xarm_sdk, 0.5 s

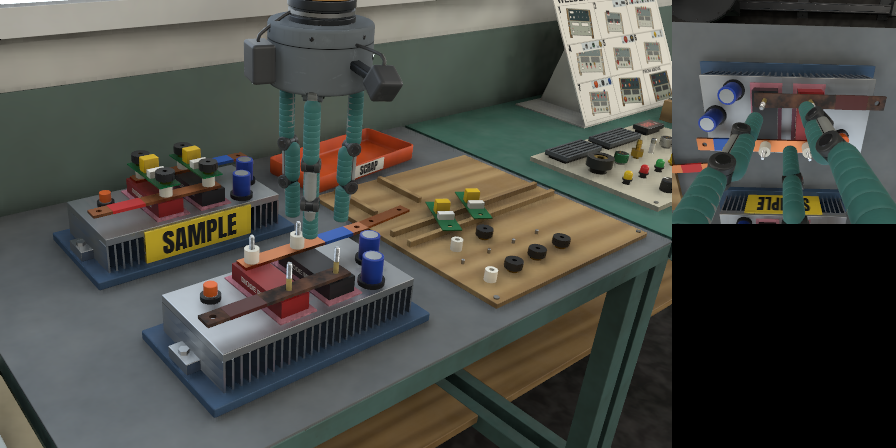R 406 -392 164, 0 2 -100, 72 70 1, 45. Camera 829 139 494, -58 -68 -45, -78 63 6
arm.set_servo_cartesian([405.8, -392.2, 164.2, 179.6, -0.8, 134.1])
arm.set_gripper_position(296)

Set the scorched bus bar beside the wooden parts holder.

arm.set_servo_cartesian([496.9, -377.9, 137.4, 179.6, -0.5, 120.1])
